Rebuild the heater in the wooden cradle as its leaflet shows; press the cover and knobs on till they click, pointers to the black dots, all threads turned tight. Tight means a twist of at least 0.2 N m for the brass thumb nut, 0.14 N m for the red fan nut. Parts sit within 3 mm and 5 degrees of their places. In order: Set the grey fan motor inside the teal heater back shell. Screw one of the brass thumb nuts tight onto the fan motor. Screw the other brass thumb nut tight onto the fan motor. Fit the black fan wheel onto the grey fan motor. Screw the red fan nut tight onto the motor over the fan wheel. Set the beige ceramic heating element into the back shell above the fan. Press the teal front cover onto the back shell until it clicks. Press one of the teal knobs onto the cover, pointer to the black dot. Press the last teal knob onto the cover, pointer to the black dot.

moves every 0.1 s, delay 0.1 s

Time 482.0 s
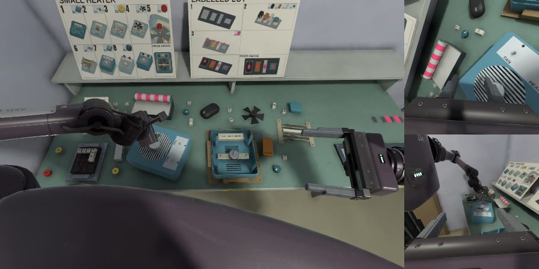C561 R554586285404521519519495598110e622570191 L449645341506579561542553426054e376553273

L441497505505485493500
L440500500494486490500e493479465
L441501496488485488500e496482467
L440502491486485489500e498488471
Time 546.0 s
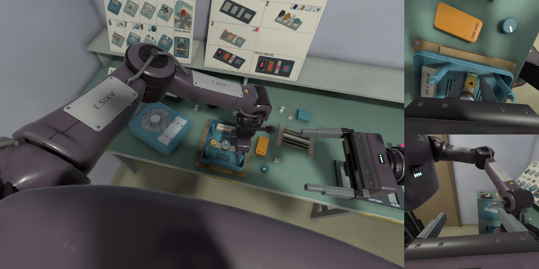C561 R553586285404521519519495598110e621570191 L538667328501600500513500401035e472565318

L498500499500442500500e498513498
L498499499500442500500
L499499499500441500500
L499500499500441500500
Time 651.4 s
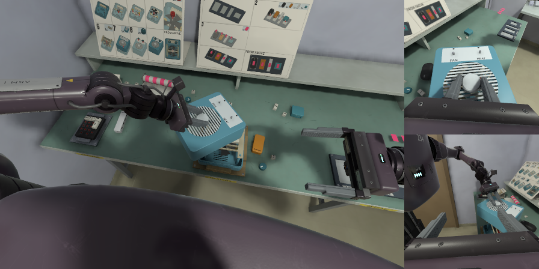C561 R553586285404521519519495598110e618570191 L502619333573564524531500405041e381551293

B500460515
B500468512
B500476509
B500485506
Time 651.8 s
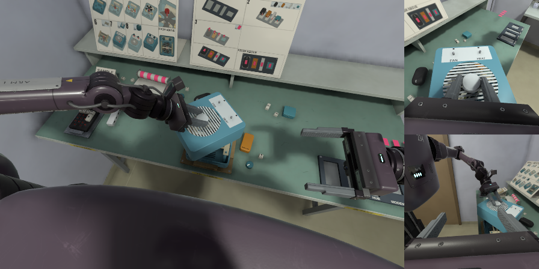C561 R553586285404521519519495598110e620570192 L501619334573564524531500405041e383551291

B500493503
hold
hold
hold
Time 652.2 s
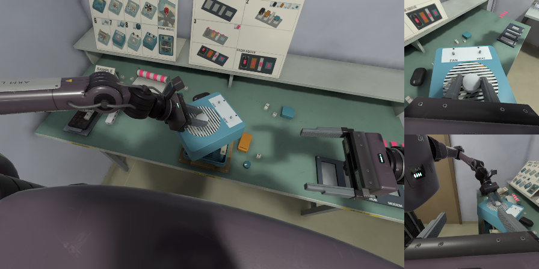C561 R553586285404521519519495598110e622570191 L502620333573564524531500405041e384551290

hold
hold
hold
hold
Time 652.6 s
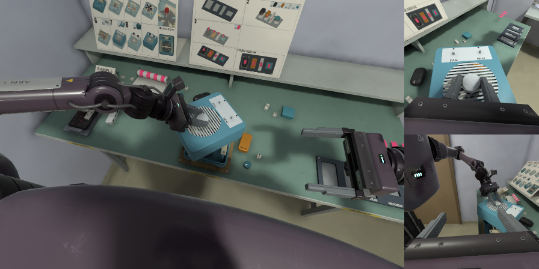C561 R554586285404521519519495598110e621570191 L502620333573564524531500405041e384550291

hold
L500499500500493500500
L503500502500485500500
L505500503500479499500
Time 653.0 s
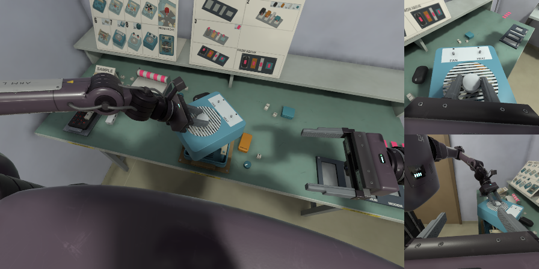C561 R554586285404521519519495598110e621570191 L502620334570565529538500408041e385551291

L506500504500474499500
L505500504500471500500
L504501503500472500500
L504501502500476500500
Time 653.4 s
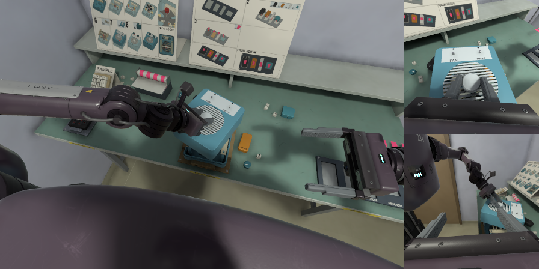C561 R554586285404521519519495598110e621570191 L505620336553564555572500430041e390553299

L503501502500481500500
L501501501500483500500
L502504501501487500500
L504509501501492500500
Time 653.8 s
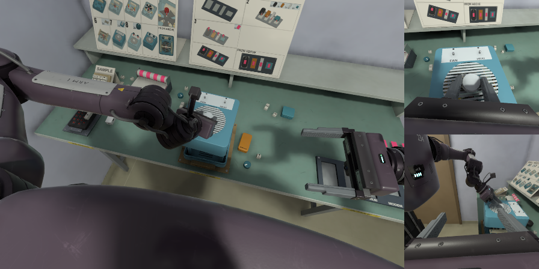C561 R554586285404521519519495598110e621570191 L506622337534564569589500455041e408559313

L503511500500496500500
L500507499
L498503499
L498501499
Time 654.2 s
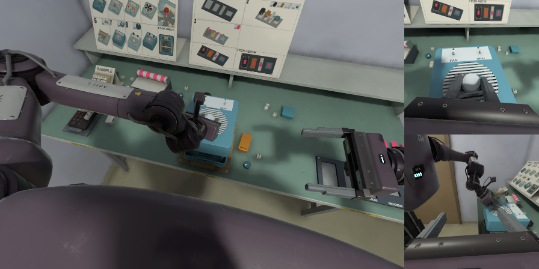C561 R554586285404521519519495598110e621570191 L507626337532564570591500459041e411562314

hold
hold
L500500499
L501511498501500500500
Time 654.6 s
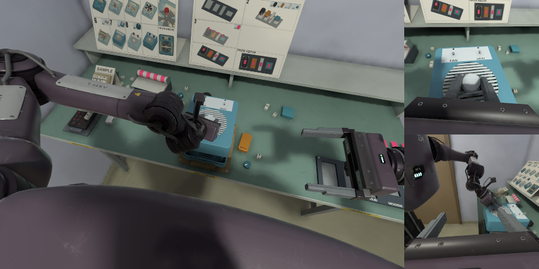C561 R554586285404521519519495598110e621570191 L507626337532564570591500459041e411561314

L501523498
L501527498501501500500
L500527499501501500500
L499524499
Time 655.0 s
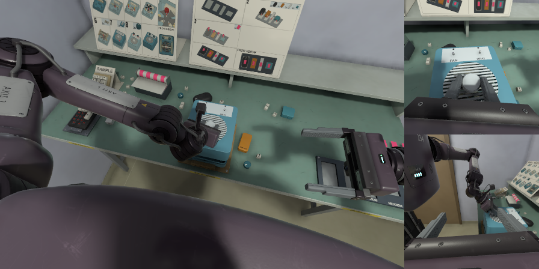C561 R554586285404521519519495598110e621570191 L508638337532564570591501458041e417556318

L498518499
L498511499
L498507499
L498505499
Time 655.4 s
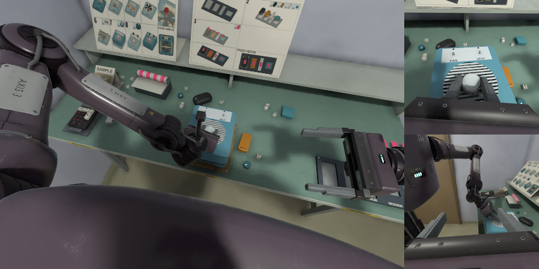C561 R554586285404521519519495598110e621570191 L508644337532564570591501458041e422554320

L499503499
L499502499501500500500
hold
hold
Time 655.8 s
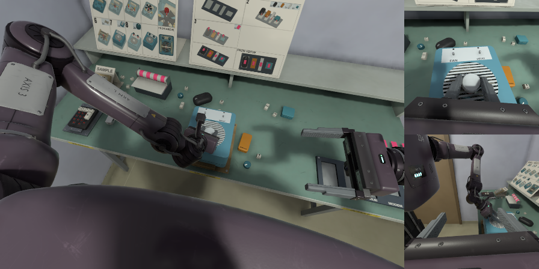C561 R554586285404521519519495598110e621570191 L508645337532563571591501458041e424553321

L499500499
L499501499
L499504499
L499507499
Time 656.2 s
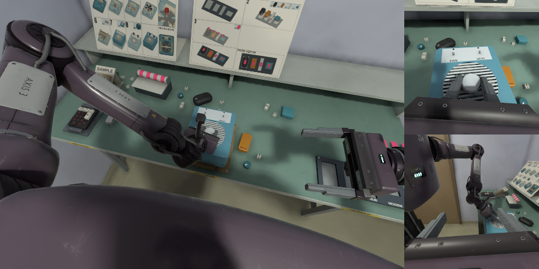C561 R554586285404521519519495598110e621570191 L508645337532563571591501458041e425553321

L499509499
L499512499
hold
hold
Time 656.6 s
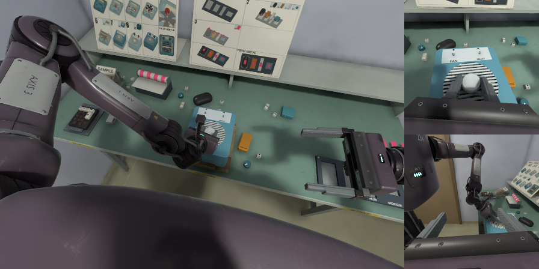C560 R554586285404521519519495598110e622570192 L508646338532561572591501458041e428552323

L499507499
L499503499
L500498499
L500494499
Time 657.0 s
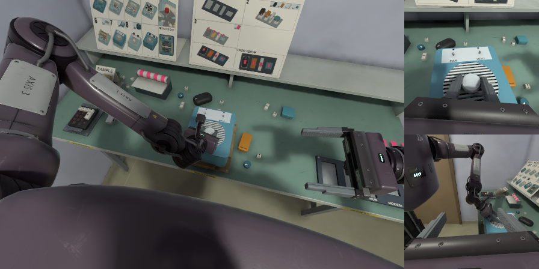C561 R554586285404521519519496598110e621570191 L508646337532563571591501458041e425553321

L500493499
hold
hold
hold
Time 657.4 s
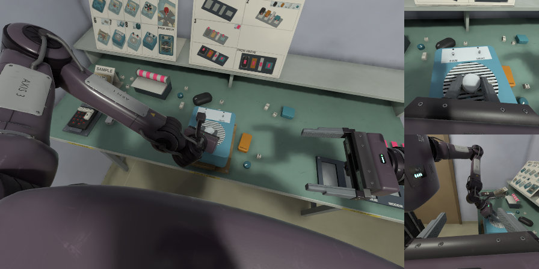C561 R554586284404521519519495598110e621570190 L508645337532564570591502458041e423554320

L499499498
L499502498
L499504498
L500504499
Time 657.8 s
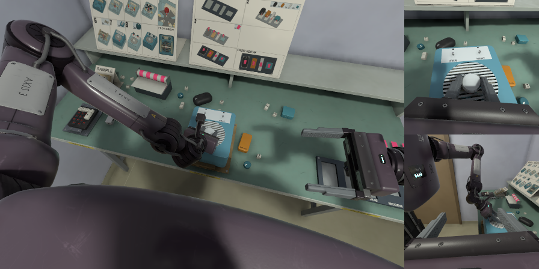C561 R554586284404521519519495598110e621570191 L508646337532563571591501458041e425553321

L500507499
L500509499
L500512499
L499514499
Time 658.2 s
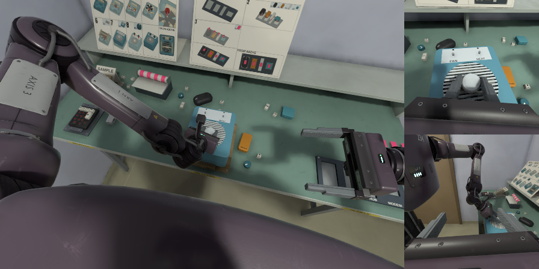C560 R554586285404521519519495598110e622570192 L508646338533561572591501458041e428552323

L499515499
L499513499
L499508499
L499503499
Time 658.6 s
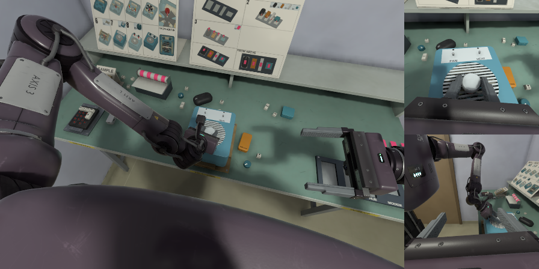C560 R554586285404521519519495598110e622570193 L508646338532561572591501458041e429552323

L500497498
L500493498
L500492498
hold
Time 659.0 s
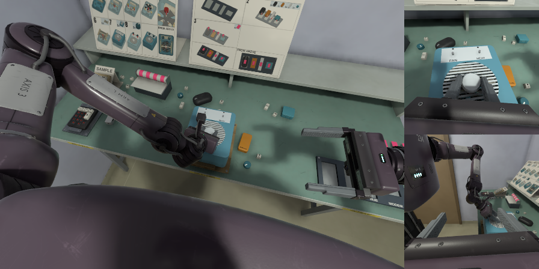C561 R554586285404521519519496598110e621570190 L508645337532564570591501458041e424554320

hold
hold
L499497498500500499500
hold
L499500498
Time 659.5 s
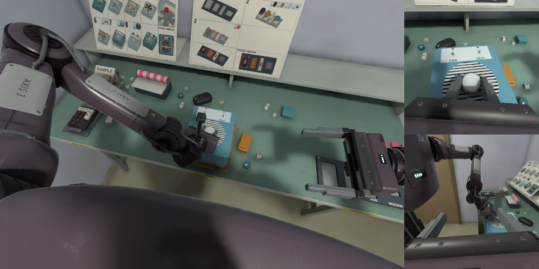C561 R553586284404521519519495598110e621570190 L508645337532564570591501458041e423554320

L499503498500500499514
L499502498
hold
hold
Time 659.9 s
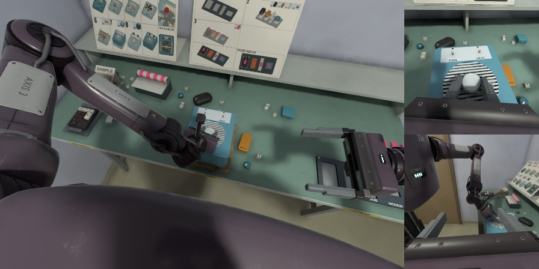C561 R554586284404521519519495598110e621570191 L508646337533564570590501457041e425553321

hold
L498501499
R499500500 L498499499500500500492
R503504504500505498500 L495479498500501500500
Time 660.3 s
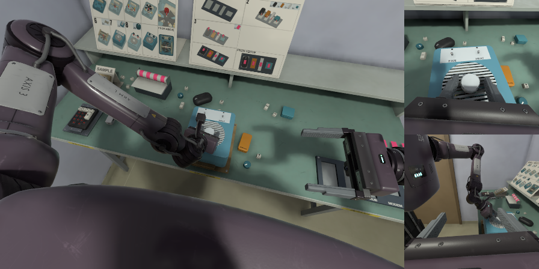C561 R554586285404521519519495598110e621570191 L508646337533563570591500458055e424553321

R508510508499510497500 L493459498500503500500
R512516512498515495500 L494467498
R516521516497519494500 L496488498500501500500
R521523519497522494500
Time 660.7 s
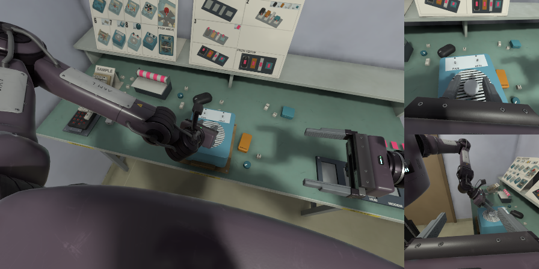C561 R558592290410527535535496593110e617575186 L507634336535563569589500455047e414551317

R523524521496523494500
R522525520495523494500 L500500500
R522525519495523494500
R523524519494523494500
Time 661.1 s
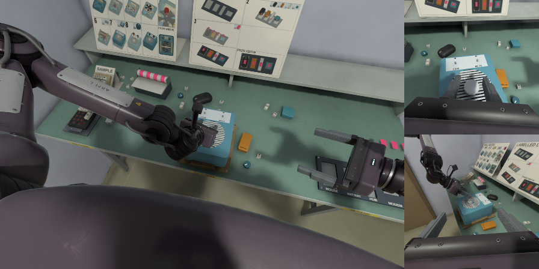C561 R568603299430537561565497576110e610580180 L506634337535564569589500455047e414551317

R524525519494524495500
R525526519493525496500e496505499
R525526519492525496500e501504503
R526527519492526496500
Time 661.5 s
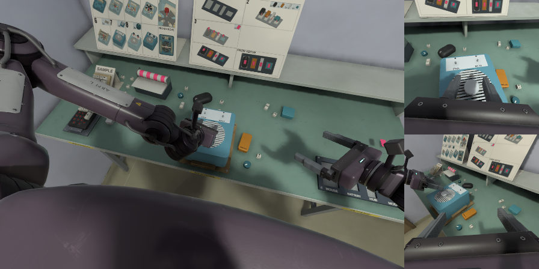C561 R580615308458548577588499548110e608582179 L506634337535564569589500455047e414551317

R527527519492527497500
R527528518492527499500
R527528518492526499500
R522523514493522500500
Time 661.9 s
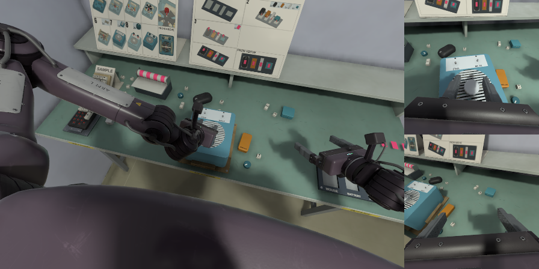C561 R592628316492559580600500510110e610587186 L506634337535564569589500455047e414551317

R515515509495516500500
R507507504497508500500
R502501500
hold
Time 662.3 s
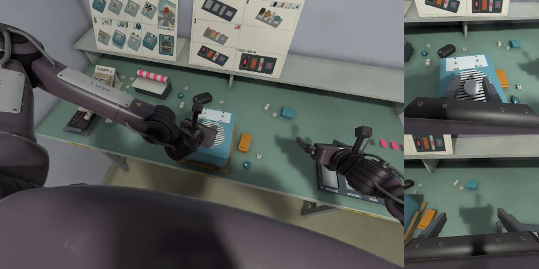C561 R597633320507564576600500491110e611590191 L506634336535564569589500455047e414551317

R499499499
hold
hold
hold
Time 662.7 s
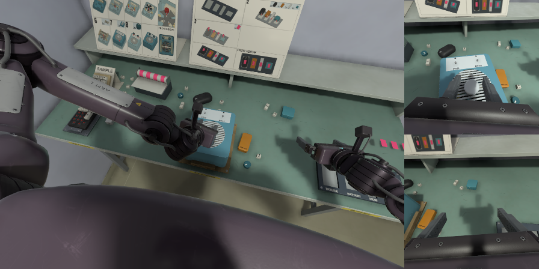C561 R598633320507565576600500491110e611590191 L506634336535564569589500455047e414551317

hold
L498500500
hold
L499499499
hold
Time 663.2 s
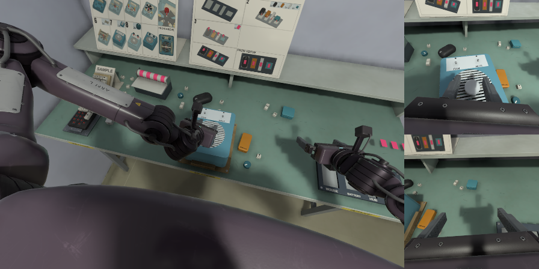C561 R598633320507565576600500491110e611590191 L506634337535564569589500455047e414551317

B500498501
B499492504
R499499499 B498482509
R501499498 B496472514
B495463519
